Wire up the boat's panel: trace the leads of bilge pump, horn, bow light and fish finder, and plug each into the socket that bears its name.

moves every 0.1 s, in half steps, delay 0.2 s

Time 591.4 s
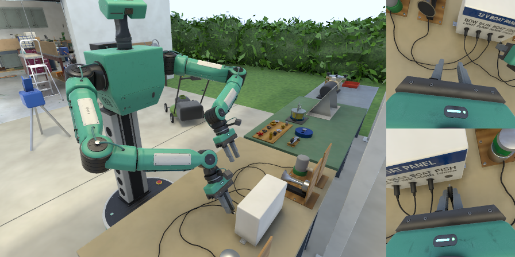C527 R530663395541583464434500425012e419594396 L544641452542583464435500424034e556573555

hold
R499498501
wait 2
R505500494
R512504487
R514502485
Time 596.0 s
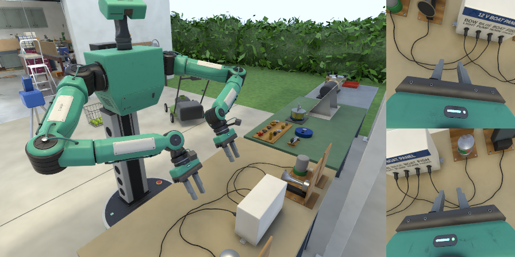C527 R501643394541583464434500425031e392584382 L544641452542583464435500424034e556573555

hold
hold
hold
hold
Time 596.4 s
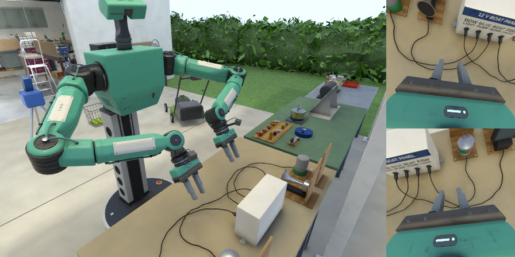C527 R501643394541583463434500425031e392584382 L544641452542583464435500424034e556573555

hold
hold
hold
hold
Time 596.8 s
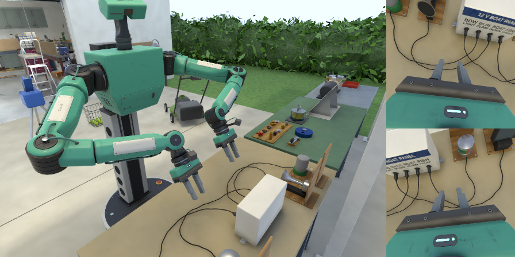C527 R501643394541583463434500425031e392584382 L544641452542583464435500424034e556573555

done
